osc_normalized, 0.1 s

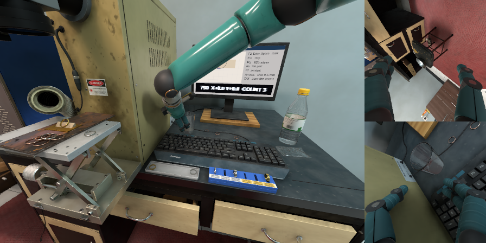R 643 -344 837, 54 -46 -71, -82 -10 -56, 71, tips 0 -44 145, 12 44 146, -12 44 146. L 94 321 613, 82 -8 -57, -41 61 -68, 126, tips 0 75 145, 12 -74 147, -12 -74 147. Base. Head -34 23. Camera 184 -53 1055, 76 -52 -39, -57 -82 0

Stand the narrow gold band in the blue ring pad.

[0.000, -0.002, -0.019, 0.000, 0.000, 0.000, -0.13, 0.000, 0.000, 0.000, 0.000, 0.000, 0.000, 0.000, 0.000, 0.000, 0.000, 0.000, 0.000, 0.000, 0.000, 0.000, -1.00, 0.000, 0.000, 0.000, 0.000, 0.000, 0.000, 0.000, 0.000, 0.000, 0.000, 0.000, 0.000, 0.000, 0.000]
